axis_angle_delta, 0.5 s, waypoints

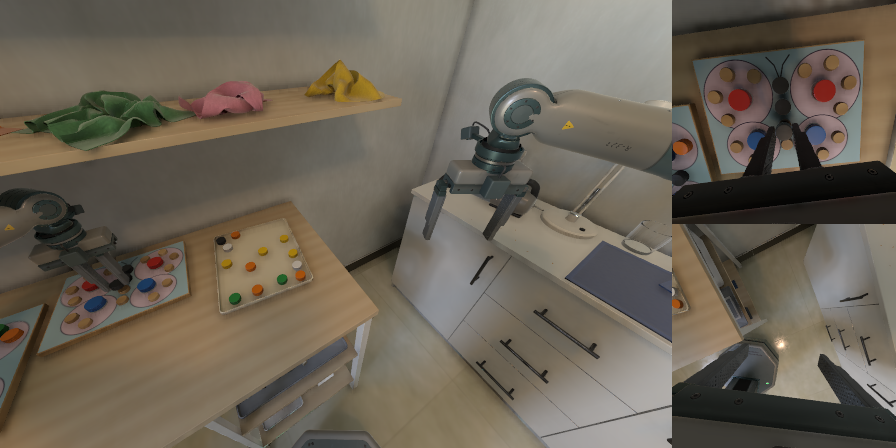R 515 -270 240, 0 0 -100, 0 -100 0, 128. L 498 618 58, 0 0 -100, 55 -83 0, 31. Base. Camera 139 2 585, 76 1 -65, 1 -100 0

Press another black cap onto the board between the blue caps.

right position: 0.0 0.0 0.0; rotation: 0.61 -0.79 0.00 0.1
left position: 0.2 -0.1 0.1; gripper: 0.0
base: 0.0 0.0 0.0
